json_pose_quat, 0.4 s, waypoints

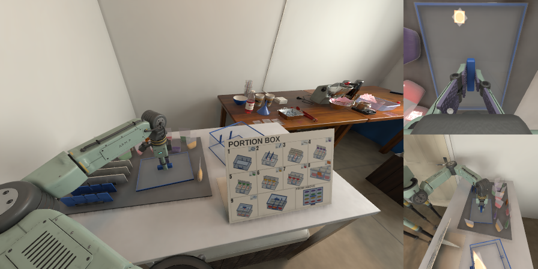R 701 -9 41, 0 0 -100, -99 10 0, 16. Base. Camera 238 -30 543, 75 -27 -60, -34 -94 0
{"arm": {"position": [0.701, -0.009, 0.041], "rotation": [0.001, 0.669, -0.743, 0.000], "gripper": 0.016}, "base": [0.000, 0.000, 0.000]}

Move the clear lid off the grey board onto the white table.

{"arm": {"position": [0.693, 0.000, 0.103], "rotation": [0.000, 0.662, -0.749, 0.000], "gripper": 0.000}}
